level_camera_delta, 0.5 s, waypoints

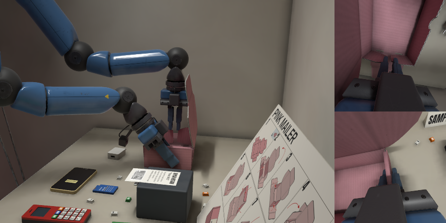R 29 405 1063, 65 75 -9, -12 -1 -99, 13. L 34 363 1274, 0 100 -2, -99 0 13, 15. Base. Camera 1233, 1 24 97, 100 -3 0

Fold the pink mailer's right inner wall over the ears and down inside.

R492504453498502499496 L492502453500500500501 B500500500
